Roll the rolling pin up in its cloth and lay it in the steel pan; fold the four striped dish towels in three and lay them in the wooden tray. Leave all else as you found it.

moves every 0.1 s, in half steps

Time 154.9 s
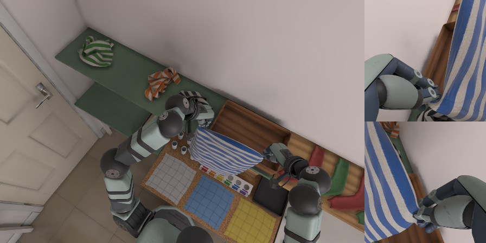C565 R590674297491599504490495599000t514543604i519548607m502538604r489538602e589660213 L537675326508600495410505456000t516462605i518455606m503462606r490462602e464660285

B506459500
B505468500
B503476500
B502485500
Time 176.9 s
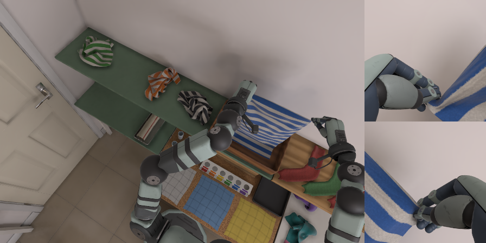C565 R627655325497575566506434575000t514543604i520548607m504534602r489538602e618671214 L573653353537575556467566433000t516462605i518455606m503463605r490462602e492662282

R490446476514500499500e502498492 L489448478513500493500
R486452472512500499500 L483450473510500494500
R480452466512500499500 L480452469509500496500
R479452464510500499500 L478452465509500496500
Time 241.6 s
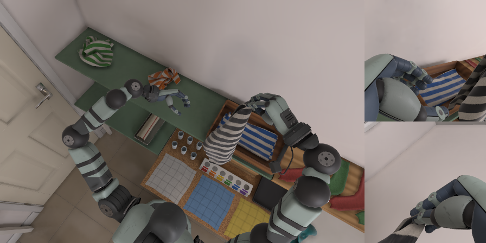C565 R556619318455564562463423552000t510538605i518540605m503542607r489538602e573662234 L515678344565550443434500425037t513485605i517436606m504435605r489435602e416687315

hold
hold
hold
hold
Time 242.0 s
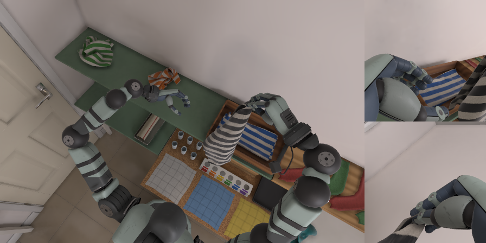C565 R556619318455564562463423552000t510538605i518540605m503542607r489538602e573662234 L515678344565550443434500425037t513485605i517436606m504435605r489435602e416687315

hold
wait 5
R497502489500494500500 L502502496500504500500
R495504484501488498500 L504504497501508498500
R496504482501486498500 L505506498501510498500
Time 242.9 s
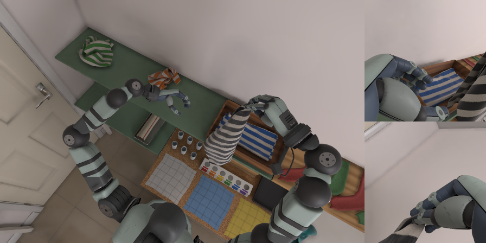C565 R555619317452565560459424550000t510538605i518540605m503542607r489538602e574662234 L515678344563550440431500427037t513485605i517436606m504435605r489435602e416687316

R495504484502486501500 L506504497500510500500
R493504483502486501500 L506504497500510500500
R493504483500486500500 L506504497500510500500
R493502483500486500500 L505504496500510500500
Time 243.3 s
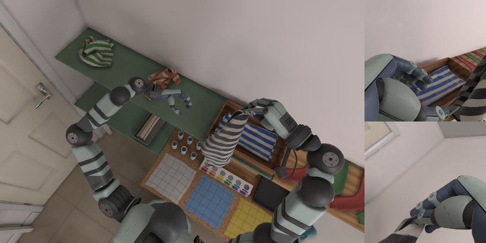C565 R554620314447564555455423546000t510538605i518540605m503542607r489538602e576664235 L517680344558550436426500433037t513485605i517436606m504435605r489435602e418687317

R492504482500486500500 L505504496500510500500
R492504482500486500500 L505504498500510500500
R493504483500486500500 L506504497500510500500
R495504484500486500500 L506504497500510500500
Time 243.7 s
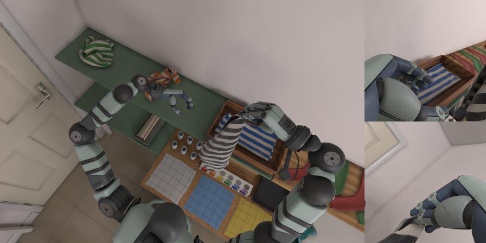C565 R552621311441564549451423541000t510538605i518540605m503543607r489538602e577664235 L517681344553550432421500438037t513485605i517436606m504435605r489435602e421687319

R495504484500488500500 L505504496500510500500
R495502488500492500500
L500500496
hold
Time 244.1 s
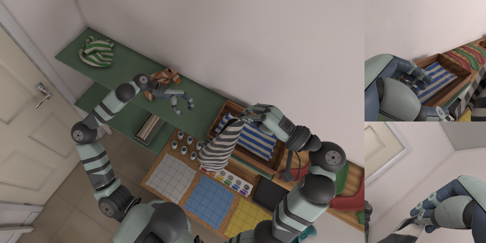C565 R552621310439564546449423539000t510538605i518540605m503543607r489538602e577665236 L518681344551550430419500441037t513485605i517436606m504435605r489435602e422687319

hold
hold
hold
R498500495
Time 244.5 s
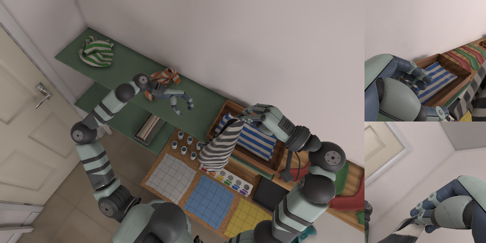C565 R551621310439564546449423539000t510538605i518540605m503543607r489538602e577665236 L518681344551550430419500441037t513485605i517436606m504435605r489435602e422687319

hold
hold
hold
hold
hold
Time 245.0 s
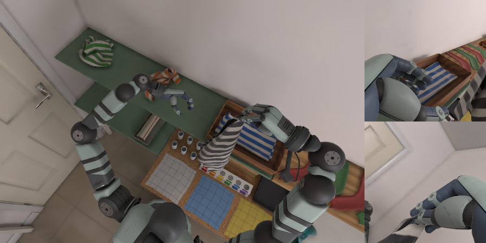C565 R551621309439564546449424539000t510538605i518540605m503543607r489538602e577665236 L518681344551550430419500441037t513485605i517436606m504435605r489435602e422687319

hold
hold
hold
hold
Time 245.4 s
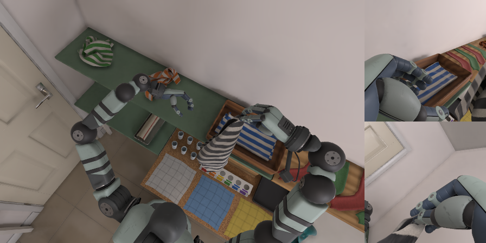C565 R551621309439564546449423539000t510538605i518540605m503543607r489538602e577665236 L518681344551550430419500441037t513485605i517436606m504435605r489435602e422687319

hold
hold
hold
hold
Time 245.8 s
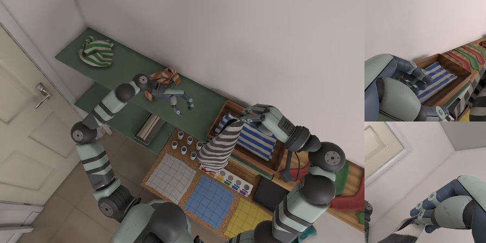C565 R551621309439564546449423539000t510538605i518540605m503543607r489538602e577665236 L518681344551550430419500441037t513485605i517436606m504435605r489435602e422687319

hold
hold
hold
hold
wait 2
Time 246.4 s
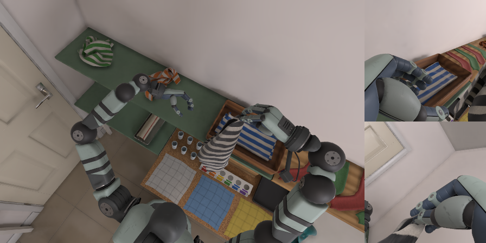C565 R551621309439564546449423539000t510538605i518540605m503543607r489538602e577665236 L518681344551550430419500441037t513485605i517436606m504435605r489435602e422687319

R500504496491502504500 L499502497
R500508496480504507500e487496507 L499506497
R500512496475504509500e485494508 L497508496
R497512496475504509500e487496507 L497506496500498500500
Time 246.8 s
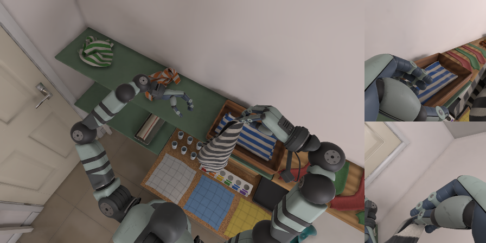C565 R551623309437567539454427551000t510538605i518540605m503543607r489538602e576664236 L518683344551550430419500441037t513485605i517436606m504435605r489435602e422688320

R499512497476506510500e490498506 L497506496
R500512496476506510500e489498508 L497508496500498500500
R502510496475506509500e489498508 L497508496
R500510496475504509500e489498508 L497506496502498501500
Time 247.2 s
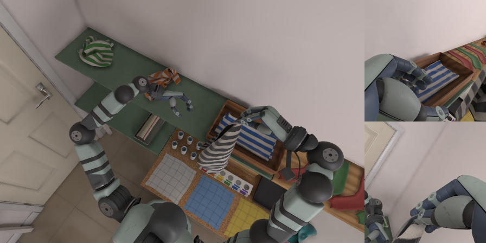C565 R551625309434569529461435565000t510539605i518540605m503543607r489538602e573663237 L517685344552550431420500440037t513485605i517436606m504435605r489435602e420689319

R500512496475504509500e491498509 L497506496
R500512496475506509500e491500509 L497506496500498500500
R500512496475506509500e491500509 L498508495
R500512496476504510500e493502510 L498508495500498500500
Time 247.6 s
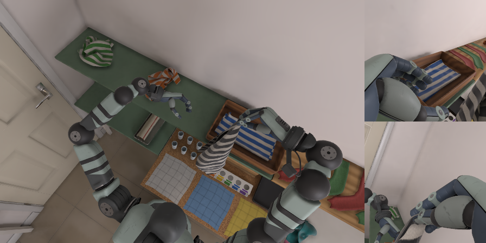C565 R551628309430569519468446578000t510539605i518540605m503543607r489538602e571663238 L517686344553550431421500439037t513485605i517436606m504435605r489435602e419690319

R502512496476506510500 L499506497
R502514496475506509500 L499506497500498500500
R502512496475506509500 L497508496500498500500
R500512496475504509500 L497508496
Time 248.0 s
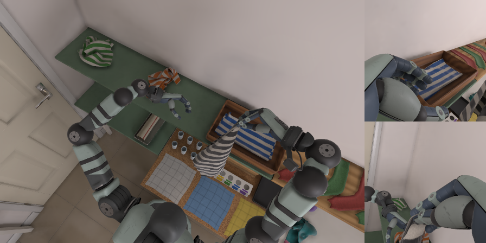C565 R551630309426566510475459588000t510539605i518540605m503543607r489538602e570663239 L516688344554550432422500438037t513485605i517436606m504435605r489435602e418691319

R500512496475504509500 L497506496500498500500
R502514496475506509500 L497506496
R502514496476506510500 L498506495502498501500
R501512494476504510500 L500508496502498501500
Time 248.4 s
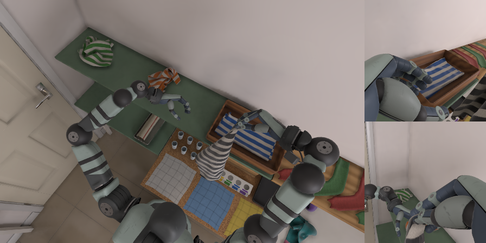C565 R551633309421562501481474595000t510539604i518540605m503543607r489538602e570663240 L516690344555550433423500437037t513485605i517436606m504435605r489435602e416692319

R501512494475504509500 L500506496500498500500e499512506
R502512496475506509500 L497508496500498500500
R501514498475506509500 L496508498500498500500
R500514496475504509500 L497506496
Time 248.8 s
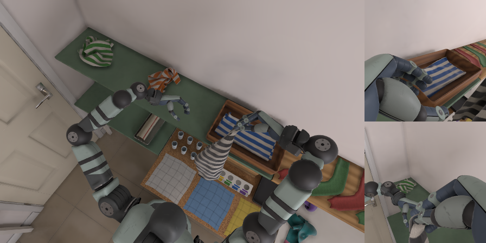C565 R552635309418556494485489598000t510539604i518540605m503543607r489538602e569664241 L515691345556550434423500436037t513485605i517436606m504435605r489435602e415694320

R501514494475504509500 L498506495500498500500
R501512494477506508500 L500506496
R501508494486504506500t507532483
L500500496
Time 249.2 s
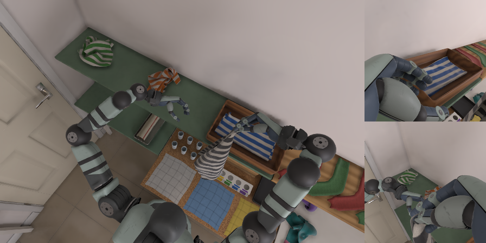C565 R552637308414550488489504599000t510539604i518540605m503543607r489538602e569664242 L515693344556550434424500435037t513485605i517436606m504435605r489435602e415695320

hold
hold
hold
hold
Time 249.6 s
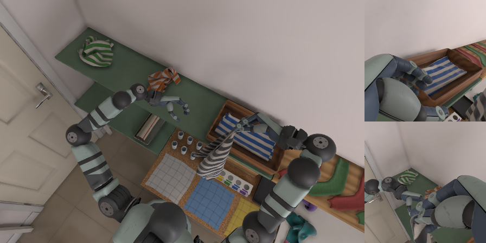C565 R552637308414550488488504599000t510539604i518540605m503543607r489538602e569664242 L515693344556550434424500435037t513485605i517436606m504435605r489435602e414695319

L500498496
hold
hold
hold
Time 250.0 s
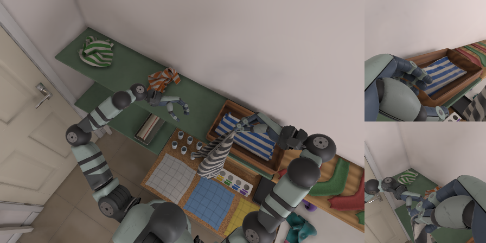C565 R552637308414550488488504599000t510539604i518540605m503543607r489538602e569664242 L515693344556550434424500435037t513485605i517436606m504435605r489435602e414695319

hold
hold
hold
hold
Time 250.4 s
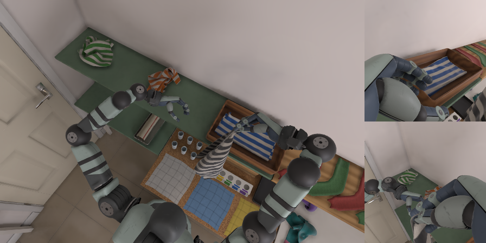C565 R552637308414550488488504599000t510539604i518540605m503543607r489538602e569664242 L515693344556550434424500435037t513485605i517436606m504435605r489435602e414695319

hold
hold
hold
hold
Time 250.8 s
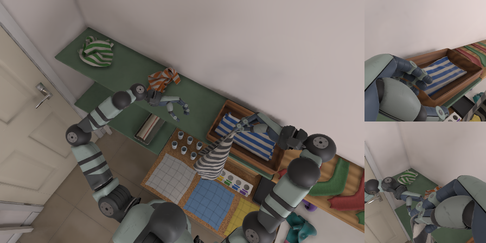C565 R552637308414550488488504599000t510539604i518540605m503543607r489538602e569664242 L515693344556550434424500435037t513485605i517436606m504435605r489435602e414695319

hold
hold
hold
hold
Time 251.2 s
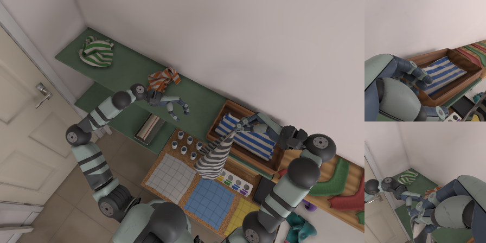C565 R552637308414550488488504599000t510539604i518540605m503543607r489538602e569664242 L515693344556550434424500435037t513485605i517436606m504435605r489435602e414695319

hold
hold
hold
hold
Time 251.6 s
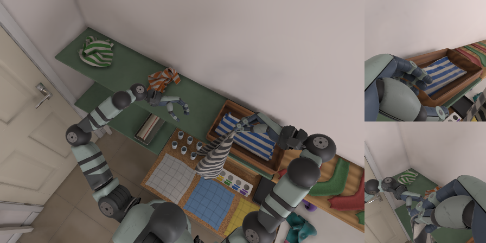C565 R552637308414550488488504599000t510539604i518540605m503543607r489538602e569664242 L515693344556550434424500435037t513485605i517436606m504435605r489435602e414695319

hold
hold
hold
hold
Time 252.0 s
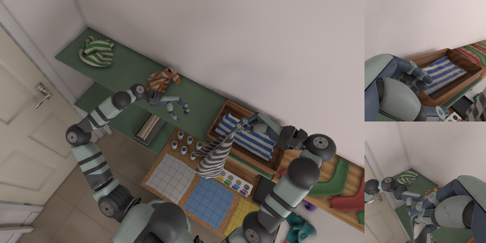C565 R552637308414550488488504599000t510539604i518540605m503543607r489538602e569664242 L515693344556550434424500435037t513485605i517436606m504435605r489435602e414695319

hold
hold
hold
hold
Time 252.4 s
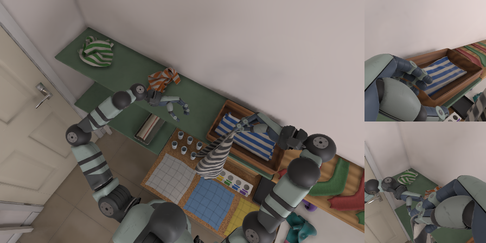C565 R552637308414550488488504599000t510539604i518540605m503543607r489538602e569664242 L515693344556550434424500435037t513485605i517436606m504435605r489435602e414695319

hold
hold
hold
hold
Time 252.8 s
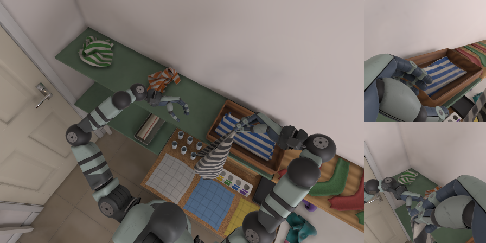C565 R552637308414550488488504599000t510539604i518540605m503543607r489538602e569664242 L515693344556550434424500435037t513485605i517436606m504435605r489435602e414695319

hold
hold
hold
hold
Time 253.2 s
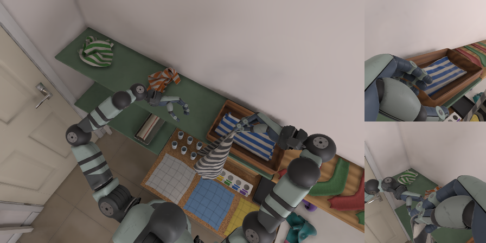C565 R552637308414550488488504599000t510539604i518540605m503543607r489538602e569664242 L515693344556550434424500435037t513485605i517436606m504435605r489435602e414695319

hold
hold
hold
hold
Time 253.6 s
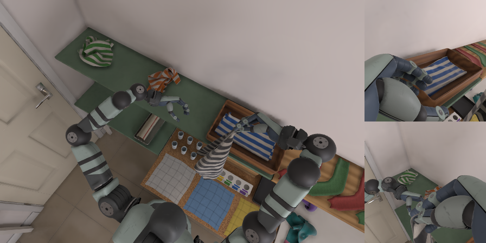C565 R552637308414550488488504599000t510539604i518540605m503543607r489538602e569664242 L515693344556550434424500435037t513485605i517436606m504435605r489435602e414695319

hold
hold
hold
hold
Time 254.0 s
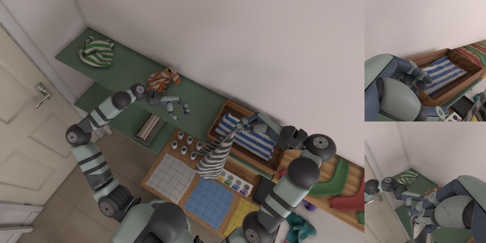C565 R552637308414550488488504599000t510539604i518540605m503543607r489538602e569664242 L515693344556550434424500435037t513485605i517436606m504435605r489435602e414695319

hold
hold
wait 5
R502494496500506500500 L499492493500496500500
R505488498500514500500 L500488491500492500500
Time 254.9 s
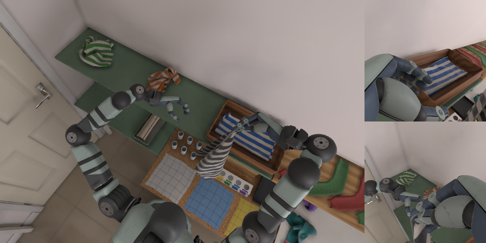C565 R552637309414550491491504600000t510539604i518540605m503543607r489538602e569664242 L515692344557550435425500434037t513485605i517436606m504435605r489435602e414695319

R505486498500516500500 L499484488500490500500
R506486497500516500500 L499484488500490500500
R505488498500516500500e488496501 L501486489502490501500
R507488499500518500500e488496501 L500486491502490501500
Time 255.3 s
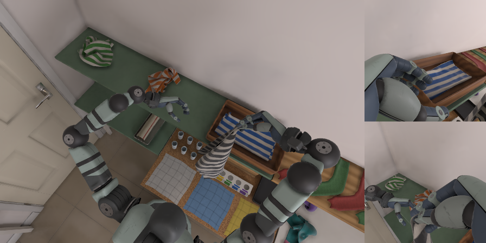C565 R553634310414550501503504600000t510539604i518540605m503543607r489538602e567662241 L515689343562550440430500428037t513485605i517436606m504435605r489435602e413694318

R506488501500516500500e488496501 L500486491500490500500
R507486499502516501500e491496500 L501486489500490500500
R505486498500516500500 L501484489501490498500
R505486498500516500500 L501484489501492498500
